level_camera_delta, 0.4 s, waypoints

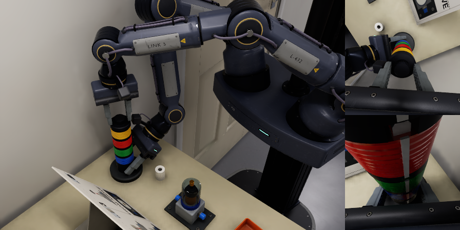R -146 789 673, -66 64 -39, -51 0 86, 55. L -144 597 674, 1 100 0, -94 1 -34, 43. Base. Camera 1622, 0 66 75, 100 -1 0

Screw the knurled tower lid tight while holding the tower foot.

R499501500501500500490 L500499500500500500458
